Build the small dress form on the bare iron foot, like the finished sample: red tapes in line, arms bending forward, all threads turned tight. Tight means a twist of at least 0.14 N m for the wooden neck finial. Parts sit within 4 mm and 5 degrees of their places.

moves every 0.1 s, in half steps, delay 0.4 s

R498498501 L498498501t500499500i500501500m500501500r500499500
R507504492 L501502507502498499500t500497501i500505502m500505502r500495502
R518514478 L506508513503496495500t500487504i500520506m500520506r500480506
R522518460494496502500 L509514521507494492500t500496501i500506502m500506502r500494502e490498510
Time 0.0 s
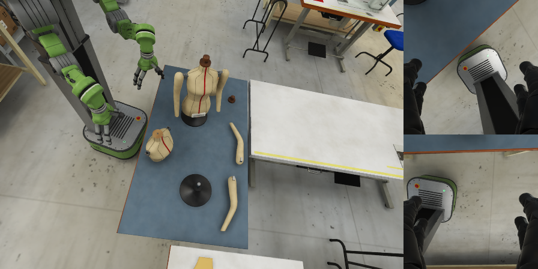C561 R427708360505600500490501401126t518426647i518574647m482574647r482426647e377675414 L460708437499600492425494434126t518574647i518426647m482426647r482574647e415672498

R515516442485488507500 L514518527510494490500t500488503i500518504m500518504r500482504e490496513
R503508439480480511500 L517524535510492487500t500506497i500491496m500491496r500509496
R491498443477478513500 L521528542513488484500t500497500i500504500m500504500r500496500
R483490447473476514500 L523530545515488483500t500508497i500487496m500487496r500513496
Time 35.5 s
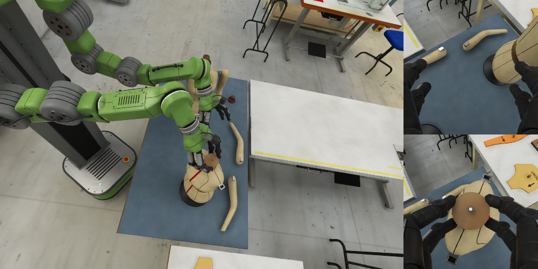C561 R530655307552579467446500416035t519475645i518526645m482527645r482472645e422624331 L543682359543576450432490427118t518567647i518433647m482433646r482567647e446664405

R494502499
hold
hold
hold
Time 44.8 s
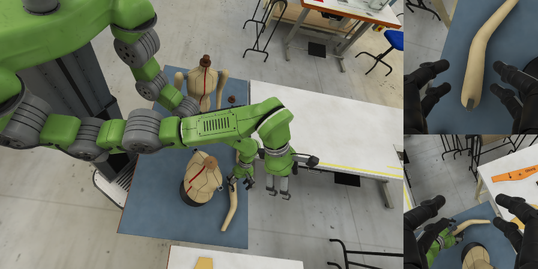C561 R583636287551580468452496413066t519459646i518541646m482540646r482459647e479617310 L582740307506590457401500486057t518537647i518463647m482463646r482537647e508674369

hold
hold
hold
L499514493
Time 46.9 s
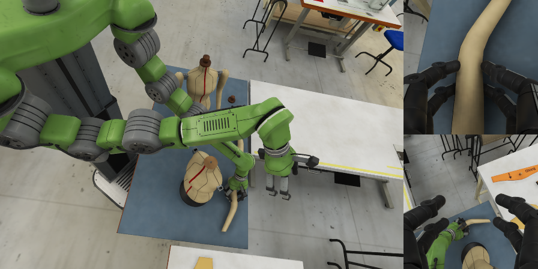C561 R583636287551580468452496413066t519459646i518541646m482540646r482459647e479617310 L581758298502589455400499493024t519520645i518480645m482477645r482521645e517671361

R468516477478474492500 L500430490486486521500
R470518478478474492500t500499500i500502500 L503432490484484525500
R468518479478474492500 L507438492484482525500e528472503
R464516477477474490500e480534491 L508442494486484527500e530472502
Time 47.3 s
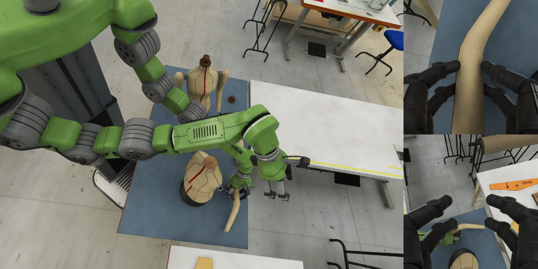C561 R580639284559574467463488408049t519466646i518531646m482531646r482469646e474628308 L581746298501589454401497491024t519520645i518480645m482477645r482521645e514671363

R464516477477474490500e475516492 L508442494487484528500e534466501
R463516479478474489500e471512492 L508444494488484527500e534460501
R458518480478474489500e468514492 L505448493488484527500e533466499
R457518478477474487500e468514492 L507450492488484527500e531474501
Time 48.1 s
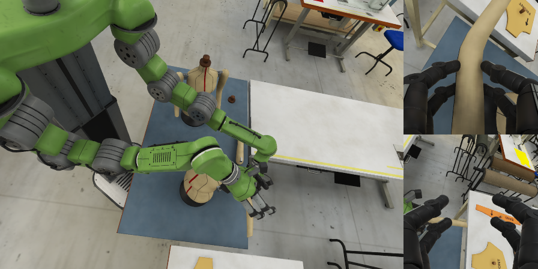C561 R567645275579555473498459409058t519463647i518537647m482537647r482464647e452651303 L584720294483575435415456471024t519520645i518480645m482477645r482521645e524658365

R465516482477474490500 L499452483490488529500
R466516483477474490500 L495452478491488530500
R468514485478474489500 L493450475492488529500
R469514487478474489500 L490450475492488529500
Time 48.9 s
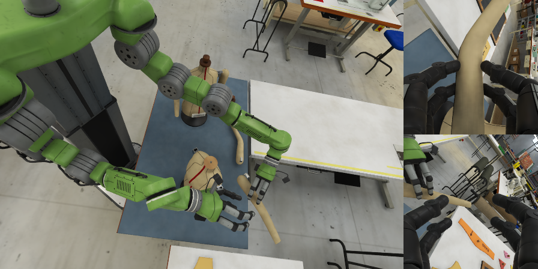C561 R552652268594534493521429433058t519463647i518537647m482537647r482464647e430667300 L586699286470553421450421466024t519520645i518480645m482477645r482521645e535643363

R481510492476474489500 L473444460491492530500
R486508496476474489500 L468442454492492532500
R492506496478474489500 L466440451492492532500
R498506497478476489500 L462444449492494532500
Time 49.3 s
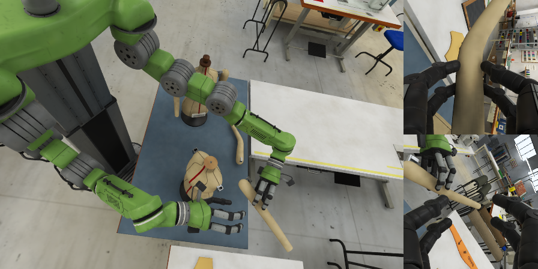C561 R547655266596527507527417451058t519463647i518537647m482537647r482464647e426672298 L584688279465541416473409468024t519520645i518480645m482477645r482521645e538637360

R503504500478478489500 L462444449492496529500
R507502502483480491500 L468454457493496523500
R507500502488486494500 L475466472495498517500
R501500502495494497500 L484480487
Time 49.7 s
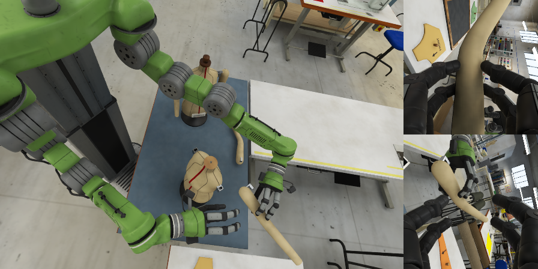C561 R544657265595521521527408472058t519463647i518537647m482537647r482464647e427674294 L578676268463527411498404472024t519520645i518480645m482477645r482521645e534636357

R497500502499498498500
L495496504497498500500
hold
R498498501 L494498502500500500500
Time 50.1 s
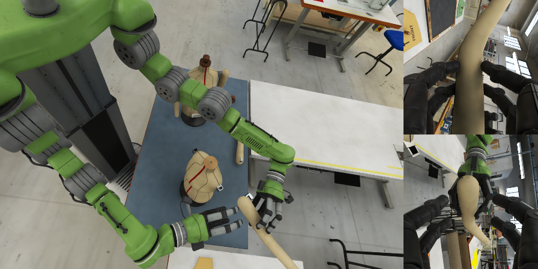C561 R546658265593519532523404488058t519463647i518537647m482537647r482464647e431674290 L572666258461517409516404475024t519520645i518480645m482477645r482521645e530637353

hold
hold
hold
L495498504
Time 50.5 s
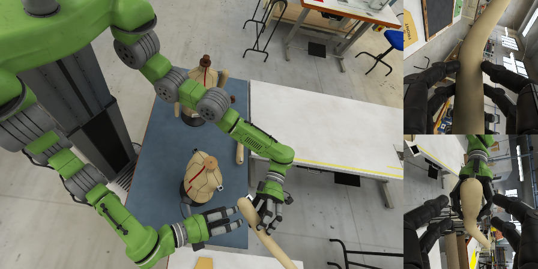C561 R546658265593518533523403489058t519463647i518537647m482537647r482464647e431674290 L572665258462516409517404477024t519520645i518480645m482477645r482521645e530638353

R498498504 L495498507
R499498506 L493496508i501543474
hold
hold
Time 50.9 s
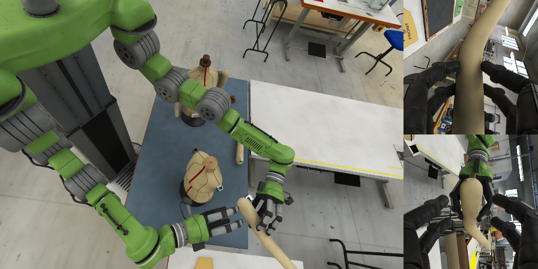C561 R546658265593518533523403489058t519463647i518537647m482537647r482464647e431674290 L572665258461516409516404476024t519520645i518480645m482477645r482521645e530637353

hold
R512500508502502503500e507484502
R527500517504504505500e514482504
R535500521502504503500e521488501
R539508517e526496497
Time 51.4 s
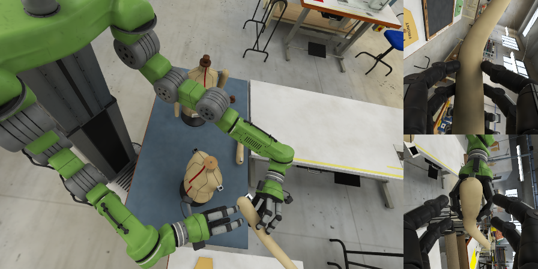C561 R546658266593518533523403489058t519463647i518537647m482537647r482464647e431674290 L571665258461516409517404476024t519520645i518480645m482477645r482521645e529638353

R537506514e526494497
R530504512t500503500i500497500m500497500r500503500e522494498
R520502509500500500500t500509500i500491500m500491500r500509500e519496498
R515502509t500512500i500488500m500488500r500512500e514498499
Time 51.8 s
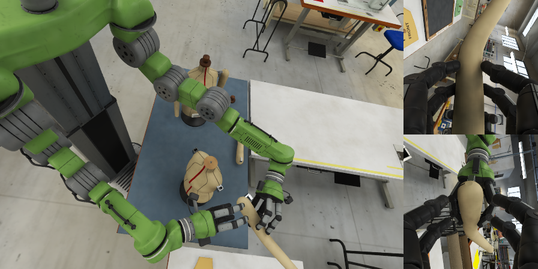C561 R551658268593520531525404486058t519463647i518537647m482537647r482464647e433672291 L571665258461516409516404476024t519520645i518480645m482477645r482521645e530637353

R507500505t500512500i500488500m500488500r500513500e509498498
Rt500506498i500492498m500492498r500508498e504498499
Rt500515495i500478492m500477492r500523492
Rt500525489i500464483m500463482r500537482
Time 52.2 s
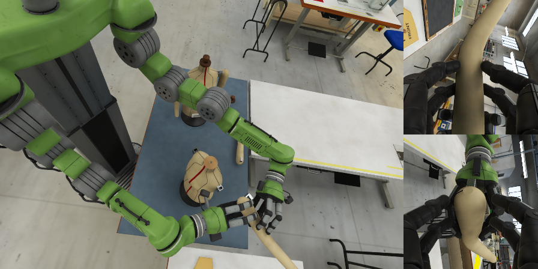C561 R559660271593520532526404486053t519466647i518534647m482534647r482466647e438671290 L572665258462516409517404476024t519520645i518480645m482477645r482521645e530637353

Rt500530485i500458476m500455475r500545474
Rt500530485i500457476m500454474r500547473 Li501543475m501547470r501455472
Ri500459477m500455475r500545475 Lt500484493i500524490m500527488r500475489
Rt499528486e503498498 Lt500501500i500501500m500501500r500499500e503510500
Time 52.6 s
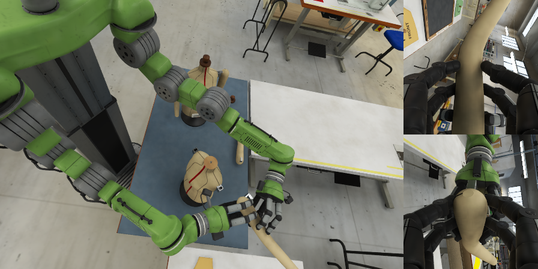C561 R560660271593520531525404486033t519476646i518525646m482526646r482474647e439670290 L571665258461516409517404476024t519520645i518480645m482477645r482521645e530637353

Li500499500m500499500r500501500
Re503498498 Lt500501500i500499500m500499500r500501500e502514499
Rt500523490i500466484m500462482r500538482 Lt500501500i500499500m500499500r500501500
Rt500519492i500471487m500466485r500534485 L494500502t500502500i500498500m500498500r500501500
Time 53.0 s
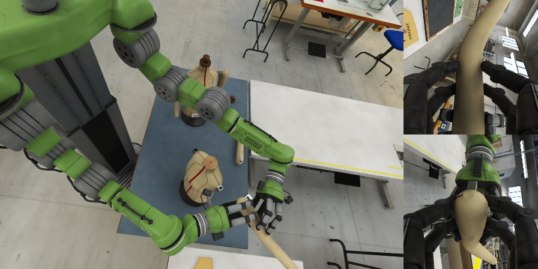C561 R560660271593520531526404487028t519479645i518523645m482525646r482475646e439670290 L572665258462516409516404476025t519521645i518479645m482477645r482522646e529637353

Lt500510501i500490501m500491501r500509500
Rt500521491i500468485m500464483r500536483 Lt500514501i500485501m500488501r500514500
Rt500525489i500463482m500459479r500541479 Lt500510501i500489501m500491500r500511500
Rt500528486i500459477m500455474r500545474 Lm500496500r500506500
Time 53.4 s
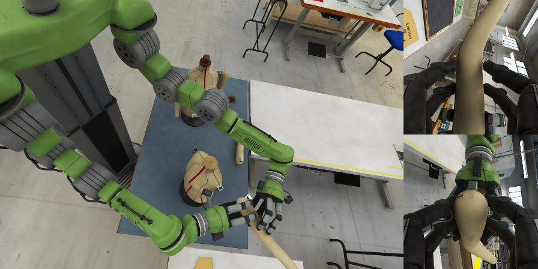C561 R560660271593520531526404486028t519479645i518523645m482525646r482475646e439670290 L572665258462516409517404476030t519523645i518477645m482475646r482524646e529640353

Rt499530485i500457476m500453473r500547473 L497496505r500501500
Rt499529485i500458476m500454473 L503494520
Rr500546473 L511492540
L520488561
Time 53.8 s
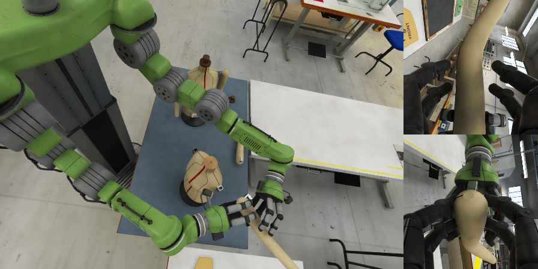C561 R560660271593520531526404486028t519479645i518523645m482525646r482475646e438670290 L571665258461516409517404476054t519535646i518465646m482464647r482536646e529640353

R497496500500500500500 L526482571500500497500
R490490490506502501500 L534466565501500489500
R481484477512504503500 L540450547503502482500
R473478460519506505500 L539428517507500474500
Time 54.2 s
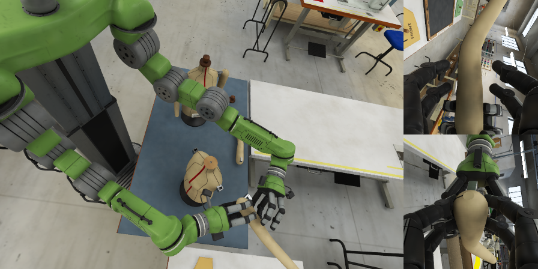C561 R560660271593520531526404486028t519479645i518522645m482525645r482475646e438670290 L574664264462516409517404476055t519536646i518464646m482464647r482536646e530640356

R468472447523508507500 L531412491513498469500
R464470442523508507500 L522404480516496469500
R465468443523508507500 L515404483516496472500
R471472457521508507500 L509420493515496478500
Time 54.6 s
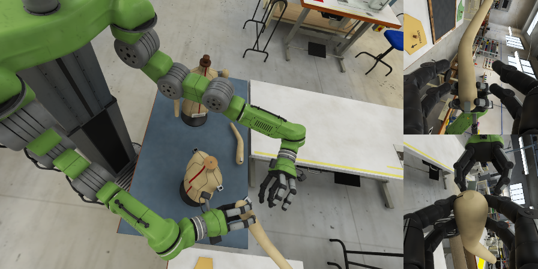C561 R558658268593520531527406479028t519479645i518522645m482525645r482475646e438669289 L583656276463521409507403475055t519536646i518464646m482464647r482536646e534635362

R479476471514506504500 L506442501512496483500
R489490486507502502500 L502470503
hold
R498498501 L497500502
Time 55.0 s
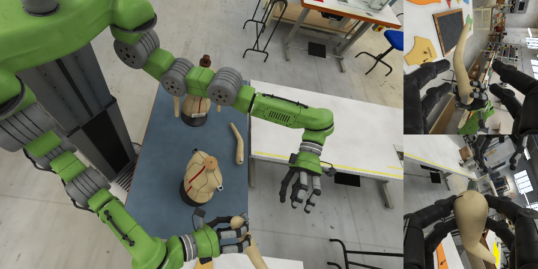C561 R551652255594520529530413461028t519479645i518522645m482525645r482475646e436666285 L589636272472538412487408464055t519536646i518464646m482464647r482536646e536620360

R498498501
hold
B495503498
B487508493
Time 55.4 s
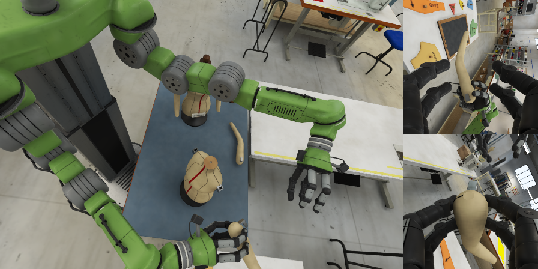C561 R549650252594520528531416456028t519479645i518522645m482525645r482475646e436664283 L591631273475543413482410460055t519536646i518464646m482464647r482536646e536614359

B478514489
B470520485
B462525481
B456530478
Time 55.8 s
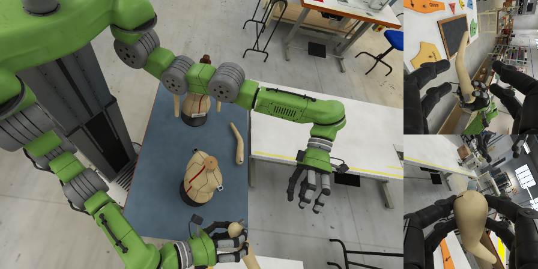C561 R548651252594520528531416456028t519479645i518522645m482525645r482475646e435664284 L590632272475543413482410460055t519536646i518464646m482464647r482536646e535614359

B452533475
B448535473
B446536472
B446537472
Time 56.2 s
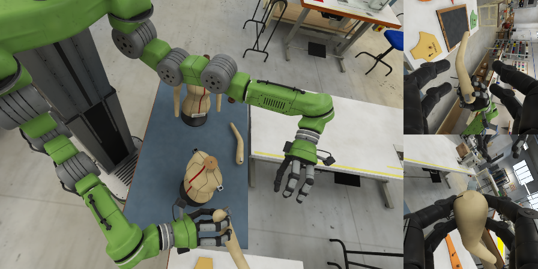C561 R536650262595520523528416454028t519479645i518522645m482525645r482475646e426665298 L579631280470543415480410461055t519536646i518464646m482464647r482536646e529614368

B447536473
B449534474
B452532476
B458528478
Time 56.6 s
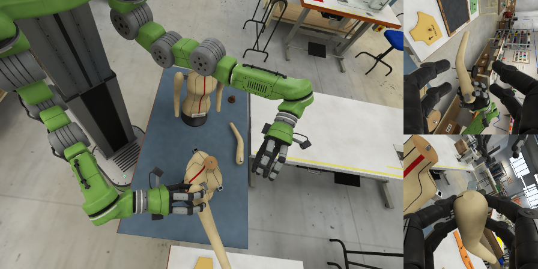C561 R518650279597520515525416452028t519479645i518522645m482525645r482475646e412664322 L562631294463543418477410463055t519536646i518464646m482464647r482536646e521614385

B464524482
B472519486
L498502494502500499500 B480513490
B489507494
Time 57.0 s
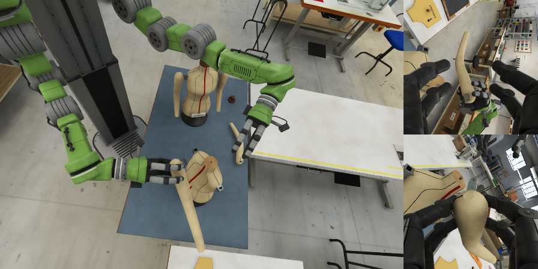C561 R503650298598520507521416451028t519479645i518522645m482525645r482475646e400664349 L547631309457543420474410465055t519536646i518464646m482464647r482536646e513614402

hold
hold
hold
hold
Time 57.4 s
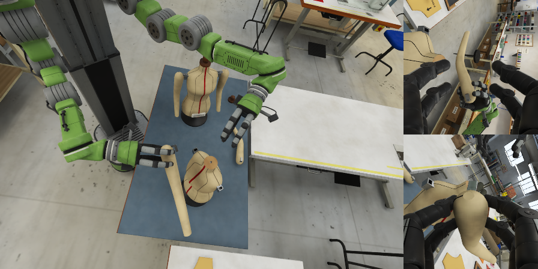C561 R496650307598520503519416450028t519479645i518522645m482525645r482475646e394664364 L541631316454543422473410466055t519536646i518464646m482464647r482536646e510614412

hold
hold
hold
hold
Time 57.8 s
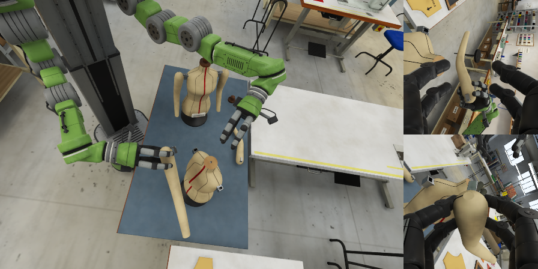C561 R496651305598520503519416449028t519479645i518522645m482525645r482475646e394664365 L541632315454544423472410466055t519536646i518464646m482464647r482536646e510614413

hold
hold
R498500507504504499500
R500502516510510500500
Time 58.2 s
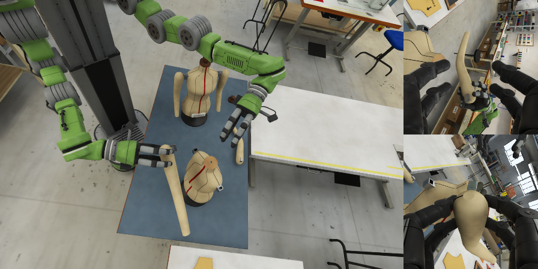C561 R495650307598520503519416450028t519479645i518522645m482525645r482475646e394664365 L541631316454543422472410466055t519536646i518464646m482464647r482536646e509614413

R502506524517516499500
R502510529523520500500
R504512530523522500500
R504512530524524498500
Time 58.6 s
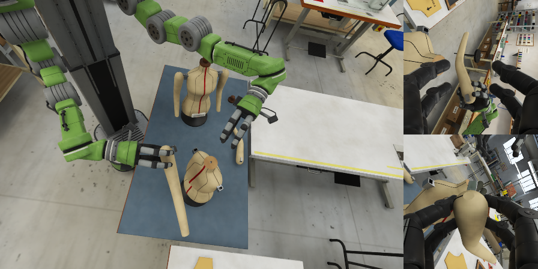C561 R496651307598520501517417447028t519479645i518522645m482525645r482475646e393665366 L541631315454544423472410466055t519536646i518464646m482464647r482536646e509614413

R505514532524524498500
R505514535524524498500
R503514536524526498500
R503514536524526498500
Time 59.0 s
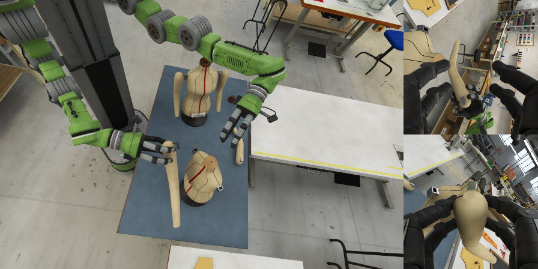C561 R497653313597520489508427432027t519479645i518522645m482525645r482475646e391667374 L541631316454543423472410466055t519536646i518464646m482464647r482536646e509614413

R504514537523524497500
R504516537523524497500
R506516536522526498500
R506518536523526497500
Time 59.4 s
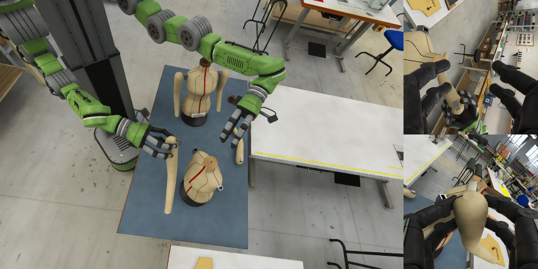C561 R498657319594523475493442419027t519479645i518522645m482525645r482475646e387669384 L541631316454544423472410466055t519536646i518464646m482464647r482536646e510614413

R506518533523526497500
R508518532523526497500
R509516531522526495500
R512518528522528495500t500528486i500458477m500453472r500547472
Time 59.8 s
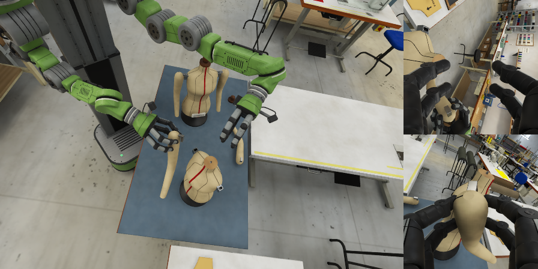C561 R500661327588527462475457413027t519479645i518522645m482525645r482475646e383668392 L541631316454544423472410466055t519536646i518464646m482464647r482536646e510614413

R513518526522528493500
R513518523522526493500
R516518520522526493500
R520514515522526493500
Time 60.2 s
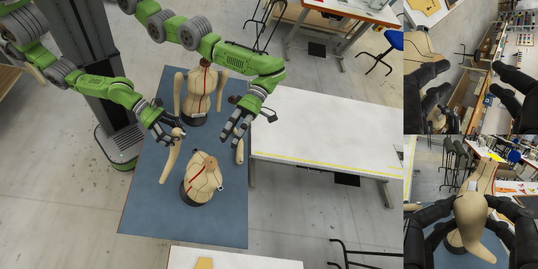C561 R502665333580532450457474414027t519479645i518522645m482525645r482475646e383667395 L541631316454544423472410466055t519536646i518464646m482464647r482536646e510614413

R522514511521526491500
R522514505520524489500
R520510499517520492500
R516504498511514494500
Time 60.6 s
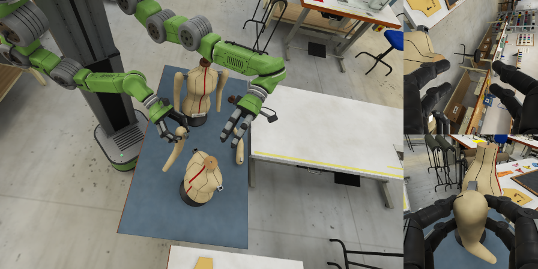C561 R506670338571537440439490421027t519479645i518522645m482525645r482475646e388667396 L541631316454544423472410466055t519536646i518464646m482464647r482536646e510614413

R506500498505506496500
R497498500502502499500
hold
hold
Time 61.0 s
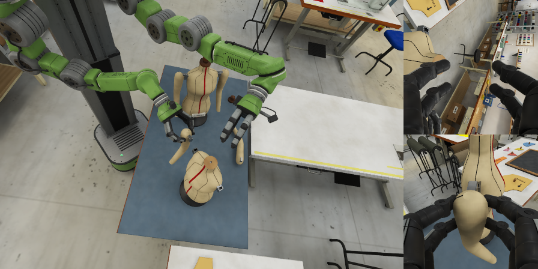C561 R511673338563542434426505433027t519479645i518522645m482525645r482475646e397666395 L541631316454543423472410466055t519536646i518464646m482464647r482536646e509614413

hold
R498500501
R502500496
R506500488502498499500
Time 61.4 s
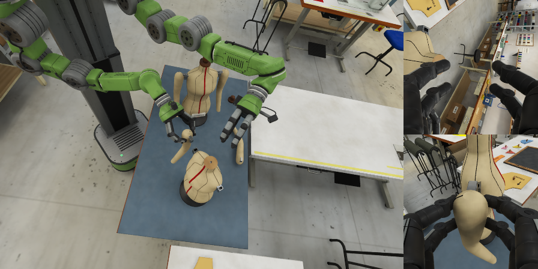C561 R511673338562542433425506434027t519479645i518522645m482525645r482475646e399665395 L541631316454543423472410466055t519536646i518464646m482464647r482536646e509614413

R508500481
R508502478
R509502480500498500500
R508502481
R506500485
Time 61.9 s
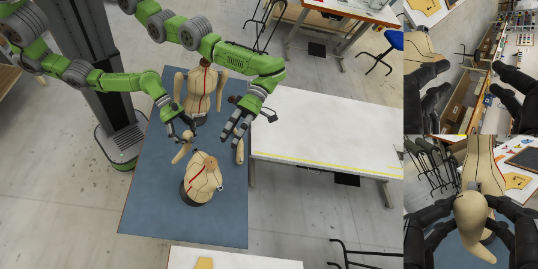C561 R513673336562542434425507434027t519479645i518522645m482525645r482475646e400665394 L541631316454543423472410466055t519536646i518464646m482464647r482536646e510614413

R502502496
R498502501t499528487i501459478
R496506501
R496508501
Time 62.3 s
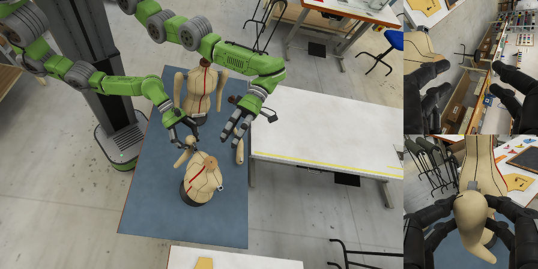C561 R515674331563542435426507433027t519479645i518522645m482525645r482475646e403665392 L541631316454543423472410466055t519536646i518464646m482464647r482536646e509614413

R496508501
R496506501
Ri501459478m501454473r501546472
hold
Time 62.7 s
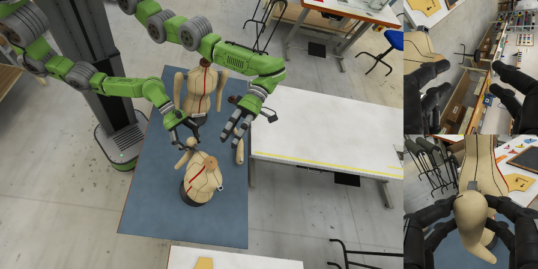C561 R516675331563542435426507433028t519479645i518522645m482525645r482475646e403665392 L541631316454543423472410466055t519536646i518464646m482464647r482536646e509614413

hold
hold
hold
R496496501
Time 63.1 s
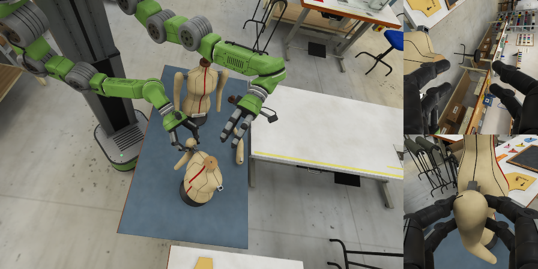C561 R516677331563542435426507433028t519479645i518522645m482525645r482475645e403666392 L541631316454543423472410466055t519536646i518464646m482464647r482536646e509614413

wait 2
R496504501
R496512501
R496516501
R497514500502502499500
R497508500
Rt500521491i500468486m500463482r500537482
Rt500507498i500488497m500486496r500514496
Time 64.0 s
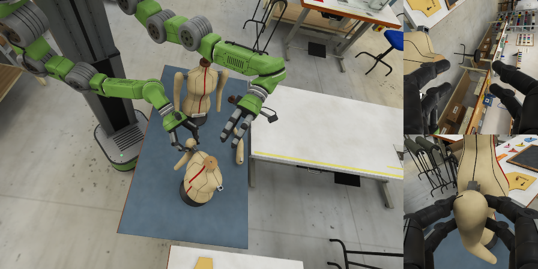C561 R516678331563542435426507433028t519479645i518522645m482525645r482475645e403666392 L541631316454543423472410466055t519536646i518464646m482464647r482536646e509614413

R497502500t500499500i500500501m500500501r500500501
Rt500499500i500501500m500501500r500499500
Rt500499500i500501500m500502500r500499500
R496502501t500499499i500502499m500501499r500499499
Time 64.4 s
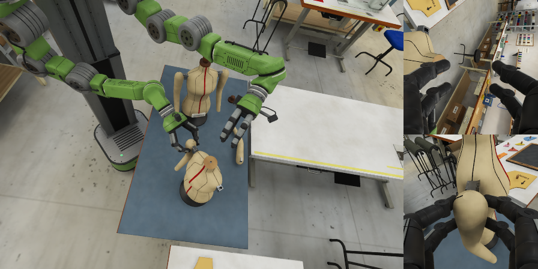C561 R516680331563542434426508434028t519479645i518522645m482525645r482475646e403667392 L541631316454543423472410466055t519536646i518464646m482464647r482536646e510614413

Rt500494500i500506500m500505500r500495500
Rt500488501i500512501m500510500r500490500
R497498500m500508500r500492500
Rt500494501i500507501m500504500r500495500
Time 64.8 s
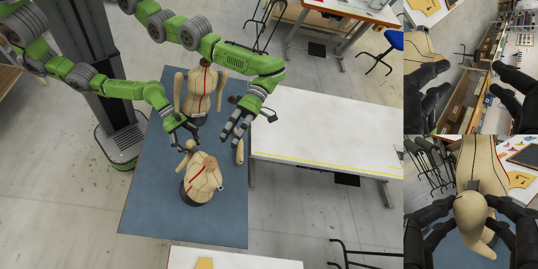C561 R516680331563542435426508434033t519476645i518524646m482528646r482472646e403667392 L541631316454543423472410466055t519536646i518464646m482464647r482536646e510614413

Ri500502500r500499500
hold
hold
R483490514 L503498507t500503500i500497500m500497500r500503500
